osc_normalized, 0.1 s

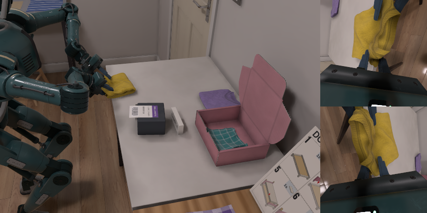R 438 -42 20, 65 32 -68, 72 1 69, 24. L 439 62 22, 66 -33 -67, -71 -1 -70, 25. Base. Camera 381 -1209 830, 20 76 -61, 97 -23 3

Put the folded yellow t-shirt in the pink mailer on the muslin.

[-0.004, 0.000, -0.001, 0.002, -0.003, 0.001, 0.67, -0.005, 0.000, -0.003, 0.000, 0.000, 0.000, 0.68, 0.000, 0.000, 0.000]
